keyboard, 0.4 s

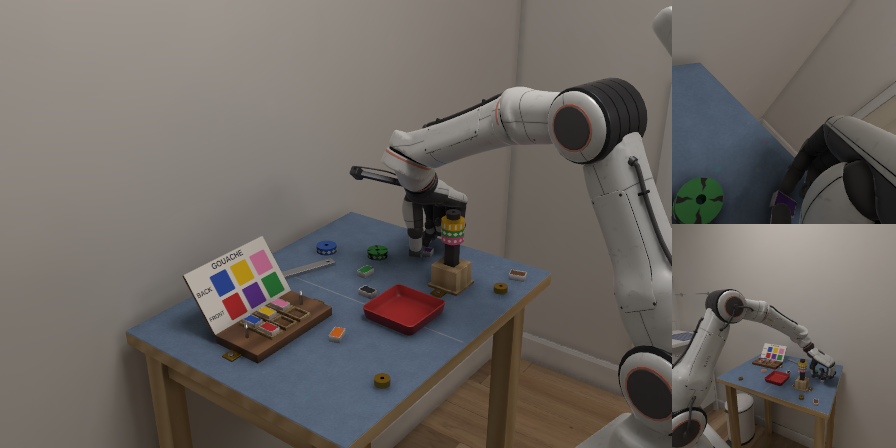R 160 733 1442, 1 100 0, 45 -1 89, 4, tips 24 46 155, 26 82 157, 9 62 105, -14 58 94, -30 56 85. Camera 739, -1 42 91, 100 3 0

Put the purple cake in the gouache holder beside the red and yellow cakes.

> r24 x4 thumb 1 4 -2 index 1 -3 -2 middle 0 0 -4 ring 0 0 -4 little 1 0 -4
